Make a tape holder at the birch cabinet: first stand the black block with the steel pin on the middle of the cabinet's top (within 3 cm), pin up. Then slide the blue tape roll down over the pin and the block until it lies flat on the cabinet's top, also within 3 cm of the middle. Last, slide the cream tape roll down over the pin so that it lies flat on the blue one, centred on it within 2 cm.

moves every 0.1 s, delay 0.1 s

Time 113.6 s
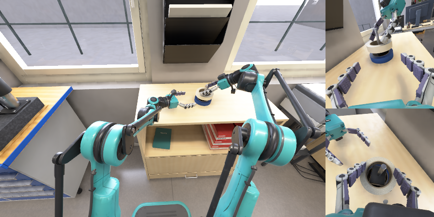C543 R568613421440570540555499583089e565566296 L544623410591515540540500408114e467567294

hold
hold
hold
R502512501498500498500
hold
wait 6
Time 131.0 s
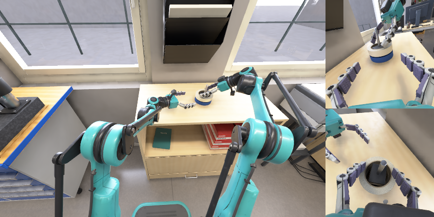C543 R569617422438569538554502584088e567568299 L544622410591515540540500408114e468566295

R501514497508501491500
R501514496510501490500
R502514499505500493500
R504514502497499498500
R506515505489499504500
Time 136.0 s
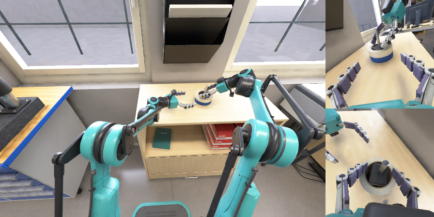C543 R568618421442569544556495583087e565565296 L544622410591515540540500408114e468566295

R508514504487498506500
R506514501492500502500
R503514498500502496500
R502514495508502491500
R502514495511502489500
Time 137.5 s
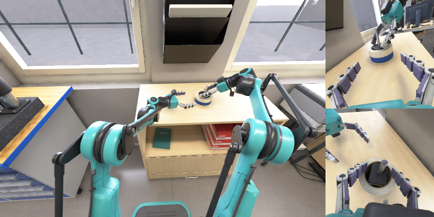C543 R569619421439569540555500584087e567567298 L544622410591515540540500408114e468566294

R503490496
R500491496500500499500
R498495498
R498502499
R499507499 L499499499
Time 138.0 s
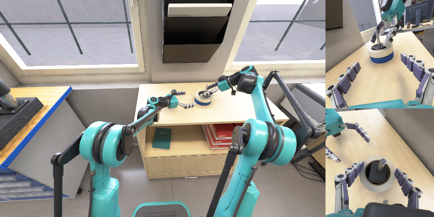C543 R569617420441571539555500583093e565566296 L543623409591515540540500408114e467566293

R499510499
R500510499499500500500
R500511500494500503500
R501512501490499506500
R501512500494499503497
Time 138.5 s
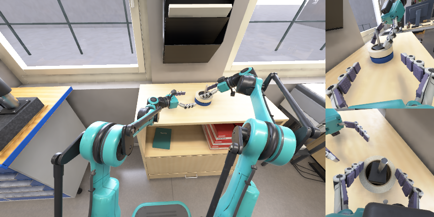C543 R570619420441570540556500583095e566567297 L544622410591515540540500408114e467566294

R500513499501500497500 L500500501
R498512496507501492500
R498512496510501490500
R499512498505500494500
R501513501496499500500
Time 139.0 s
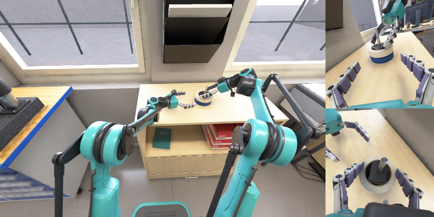C543 R569619420441569542556497583096e565566295 L544623410591515540540500408114e467566294

R502513503489499505500
R502513502487499506500
R500512499493500502500
R499512498500500497500
R498512496506501493500
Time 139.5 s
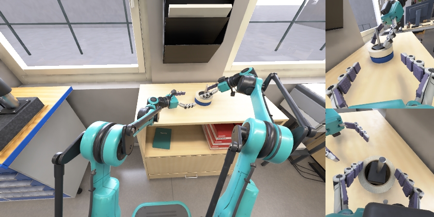C543 R570619421439569538555502584096e567568299 L544623410591515540540500408114e467566294

R498512496510500490500
R499513498505499493500
R501513501497499499500
R502514503494499501500
hold
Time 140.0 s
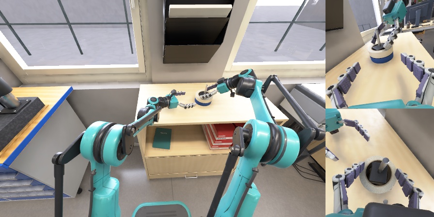C543 R570619420442569542556496583096e566566296 L544622410591515540540500408114e468566295

hold
hold
hold
hold
hold
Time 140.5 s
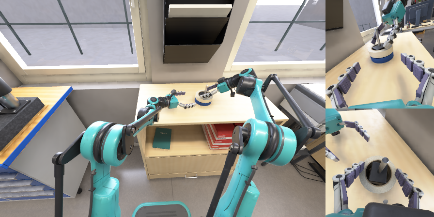C543 R570619420440569541556499583095e566567297 L544623410591515540540500408114e467566294

hold
hold
hold
hold
hold
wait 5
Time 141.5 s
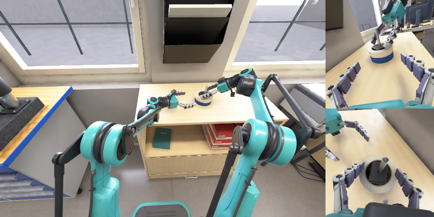C543 R570619420440569540556499583095e566567297 L544623410591515540540500408114e467566294

hold
hold
hold
hold
hold
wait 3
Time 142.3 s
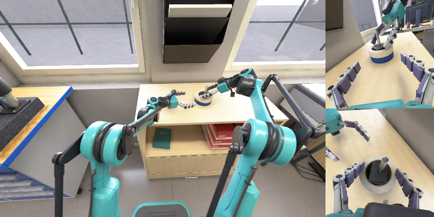C543 R570619420440569540556499583095e566567297 L544623410591515540540500408114e467566294

hold
hold
hold
hold
hold
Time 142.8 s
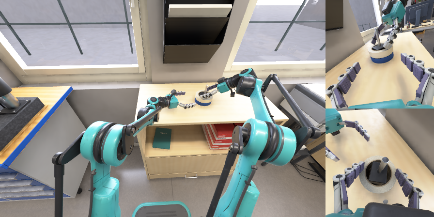C543 R570619420440569540556499583095e566567297 L544623410591515540540500408114e467566294

hold
hold
hold
hold
hold
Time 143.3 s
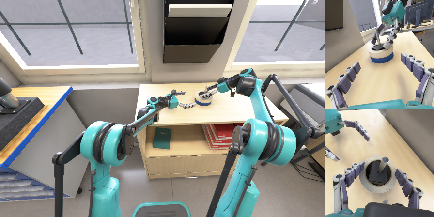C543 R570619420440570540556499583095e566567297 L544623410591515540540500408114e467566294

hold
hold
hold
hold
hold
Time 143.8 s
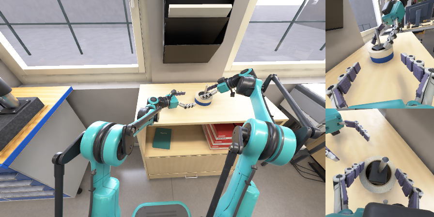C543 R570619420440570540556499583095e566567297 L544623410591515540540500408114e467566294

hold
hold
hold
hold
hold
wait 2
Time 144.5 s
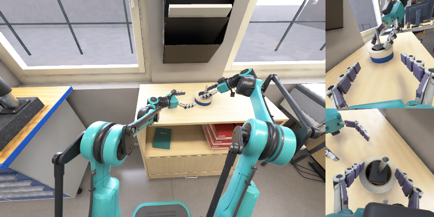C543 R570619420440570540556499583095e566567297 L544623410591515540540500408114e467566294

hold
hold
hold
hold
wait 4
R501511501493500502500
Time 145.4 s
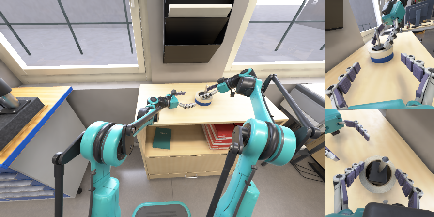C543 R570620420440570540555499583095e566567297 L544623410591515540540500408114e467566294

R502512501489500505500
R501512500493500502500
R500513498501500497500
R498513496508501492500
R499512496510501491500
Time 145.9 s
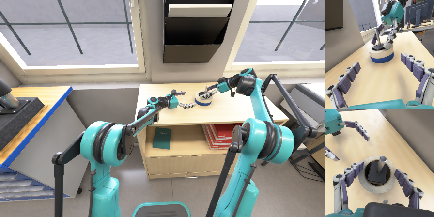C543 R570620421440569539555501583095e567568298 L544623410591515540540500408114e467566294

R500512498505499494500
R502513501496499500500
R503513502489499504500
R502513502487499506500
R500513500493499502500
